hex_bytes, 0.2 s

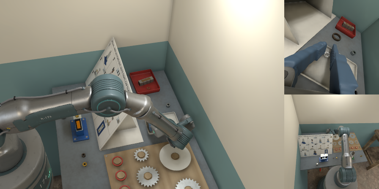R 98 1112 902, -36 48 80, 86 -15 48, 16. Base. Camera 1145, 3 73 68, 100 -4 0

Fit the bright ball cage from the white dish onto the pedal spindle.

8488157D9800800800D3C800800800
